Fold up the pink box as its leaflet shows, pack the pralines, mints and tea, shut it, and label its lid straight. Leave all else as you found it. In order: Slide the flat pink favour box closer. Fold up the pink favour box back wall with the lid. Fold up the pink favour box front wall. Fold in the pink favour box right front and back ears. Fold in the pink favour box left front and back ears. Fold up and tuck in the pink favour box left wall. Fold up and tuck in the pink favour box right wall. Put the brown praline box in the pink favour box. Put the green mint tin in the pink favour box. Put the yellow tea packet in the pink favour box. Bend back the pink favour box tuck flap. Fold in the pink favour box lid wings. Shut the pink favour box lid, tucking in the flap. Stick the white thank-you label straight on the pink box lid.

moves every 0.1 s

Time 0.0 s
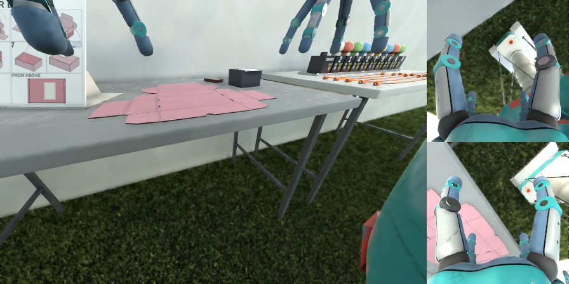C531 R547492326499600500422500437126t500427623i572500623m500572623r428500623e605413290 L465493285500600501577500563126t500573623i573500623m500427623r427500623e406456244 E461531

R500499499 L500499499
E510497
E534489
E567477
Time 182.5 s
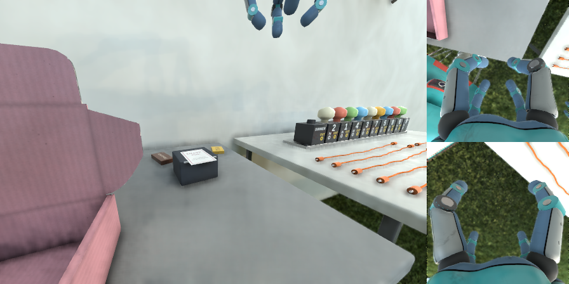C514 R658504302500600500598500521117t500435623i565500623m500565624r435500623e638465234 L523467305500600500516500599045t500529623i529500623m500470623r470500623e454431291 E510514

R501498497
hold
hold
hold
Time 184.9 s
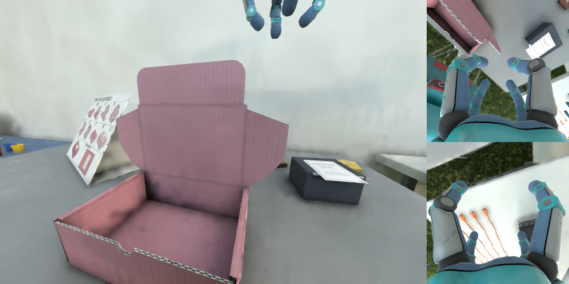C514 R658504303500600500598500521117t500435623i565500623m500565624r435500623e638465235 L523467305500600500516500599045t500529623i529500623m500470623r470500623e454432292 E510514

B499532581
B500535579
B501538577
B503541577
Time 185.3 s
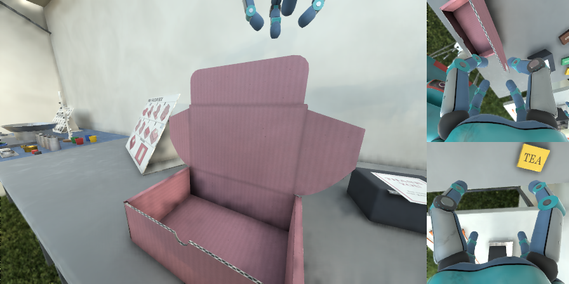C514 R658504302500600500598500520117t500435623i565500623m500565624r435500623e637465235 L522467305500600500516500599045t500529623i529500623m500470623r470500623e453432292 E510514

R499499500 B505543575
B506545561
B506547546
B506550535
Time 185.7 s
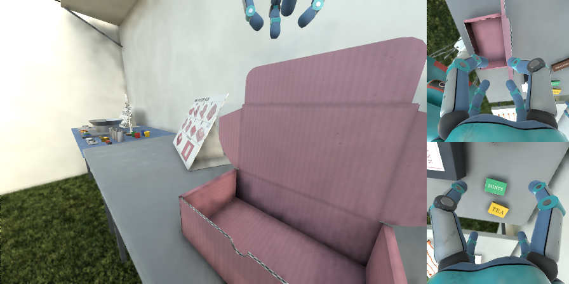C514 R657504303500600500598500521117t500435623i565500623m500565624r435500623e637465235 L522467305500600500516500599045t500529623i529500623m500470623r470500623e453432292 E510514

R500498498 L500499499 B506553529
B505554525
B504556519
R501499498 B503557512
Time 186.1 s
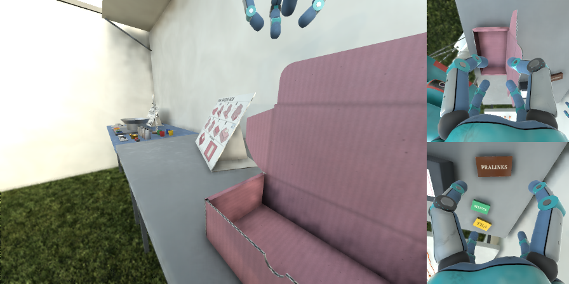C514 R657504302500600500598500520117t500435623i565500623m500565624r435500623e638465234 L522467305500600500516500599045t500529623i529500623m500470623r470500623e453431292 E510514

B502559507
R501498497 B501559506
B501559508
hold
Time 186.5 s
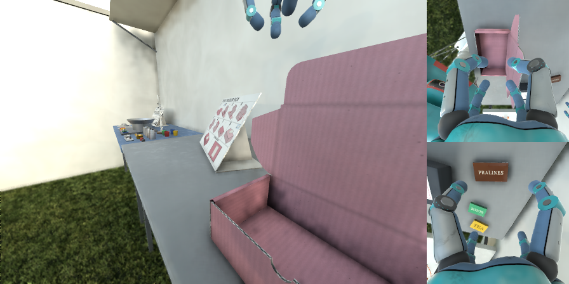C514 R658504302500600500598500520117t500435623i565500623m500565624r435500623e638465234 L523467305500600500516500599045t500529623i529500623m500470623r470500623e453431292 E510514

hold
L501498498
hold
hold
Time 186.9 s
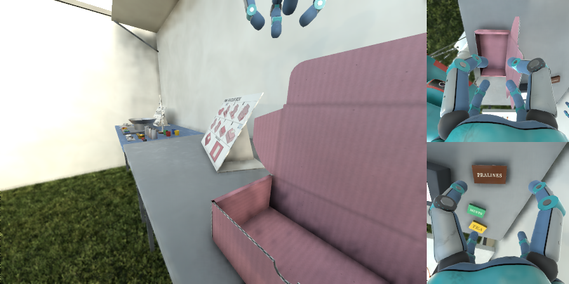C514 R658504302500600500598500520117t500435623i565500623m500565624r435500623e638465234 L523467305500600500516500599045t500529623i529500623m500470623r470500623e453431292 E510514

hold
hold
hold
hold
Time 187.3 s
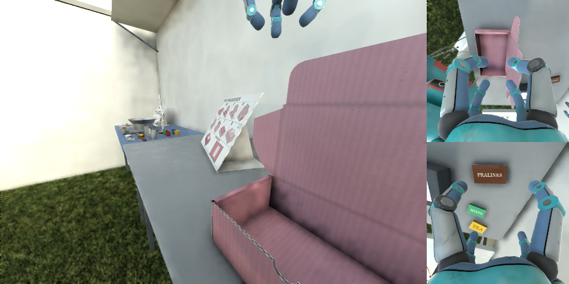C514 R658504302500600500598500521117t500435623i565500623m500565624r435500623e638465234 L523467305500600500516500599045t500529623i529500623m500470623r470500623e454431292 E510514

R494517500 L495521499 B500500500
R488536500 L491544499
R484544501 L489554501500500500500
R485541500 L490553499
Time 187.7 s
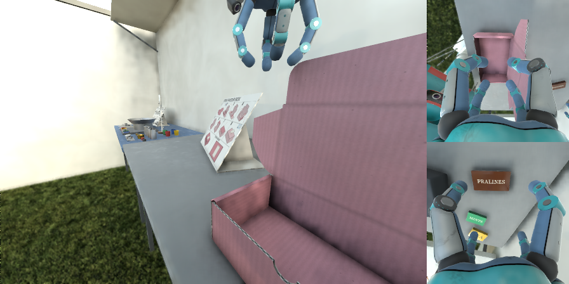C514 R654516302500600500598500520117t500435623i565500623m500565624r435500623e639470232 L520482305500600500516500599045t500529623i529500623m500470623r470500623e448438297 E510514

R485542500 L489553499
R485542501 L489553499
R487540501 L490553499
R491535500 L490552500
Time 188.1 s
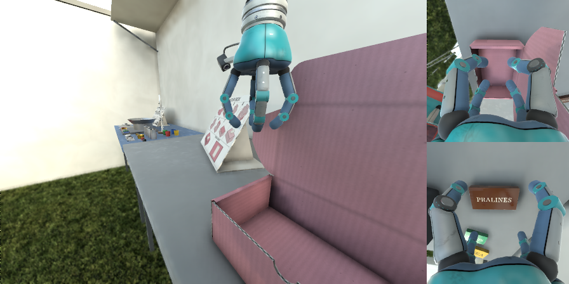C514 R647535303500600500598500520117t500435623i565500623m500565624r435500623e639477231 L515506306500600500516500599045t500529623i529500623m500470623r470500623e443449302 E510514

R495520499 L489552500500501500500
L490549499
R500498500 L494530499
L498509499
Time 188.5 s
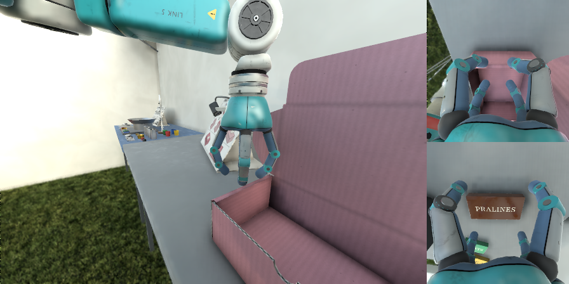C514 R646540303500600500598500520117t500435623i565500623m500565624r435500623e639480231 L512525306500600500517500599045t500529623i529500623m500470623r470500623e440459305 E510514

L500499499
hold
hold
hold
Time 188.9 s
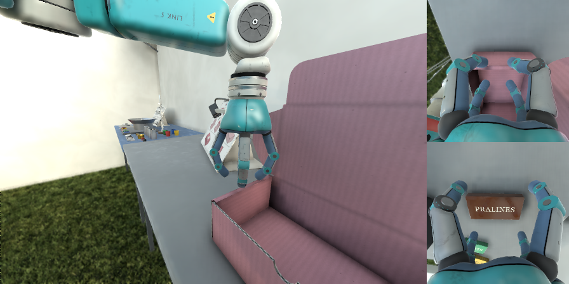C514 R646540303500600500598500521117t500435623i565500623m500565624r435500623e639480231 L512525306500600500517500599045t500529623i529500623m500470623r470500623e440459305 E510514

R501499498
R501499497
hold
R500498499
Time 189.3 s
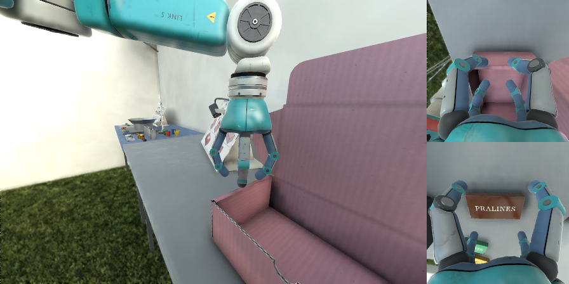C514 R647540303500600500598500520117t500435623i565500623m500565624r435500623e639479231 L512525306500600500517500599045t500529623i529500623m500470623r470500623e440459305 E510514

hold
hold
R501509496500502500500t500506500i496500500m500496500r505500500 L500508498t500495500i496500500m500505500r504500500
R503519493500503500500 L500518496
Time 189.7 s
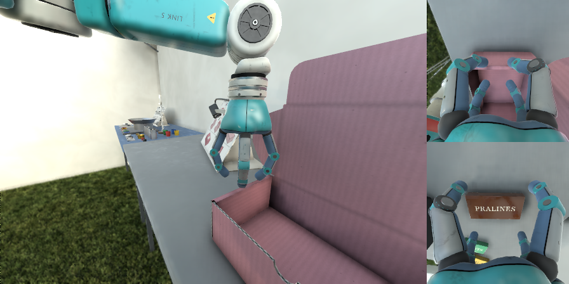C514 R647542302500600500598500519115t500436623i564500623m500564624r436500623e640480231 L512527306500600500517500599044t500528623i529500623m500471623r471500623e441459306 E510514

R502523494i496500500 L499522497t500495500i496500500m500505500r504500500
R501520498t500502500i496500500m500496500r505500500 L499519498t500495500i496500500m500505500r504500500
R500511499t500501500i496500500m500496500r505500500 L500514499t500495500i496500500m500505500r504500500
R500503499t500501500i496500500r505500500 L500510499t500495500i496500500m500505500r504500500
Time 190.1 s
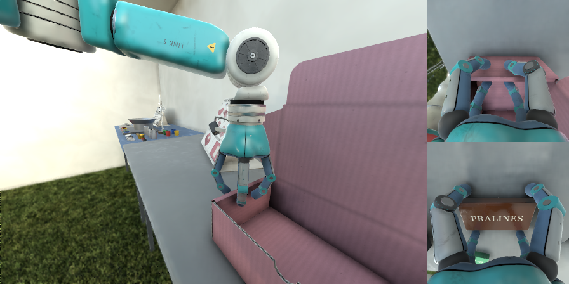C514 R648550301500600500598500518105t500441623i559500623m500559624r442500623e639483230 L512535305500600500517500599031t500522623i524500623m500477623r476500623e441464306 E510514

Rt500502500i496500500m500496500r505500500 Lt500495500i495500500m500505500r504500500
Rt500503500i496500500m500496500r505500500 Lt500495500i495500500m500505500r504500500
Rt500503500i496500500m500496500r505500500 Lt500495500i495500500m500505500r504500500
Rt500503500i495500500m500496500r505500500 Lt500495500i495500500m500506500r505500500
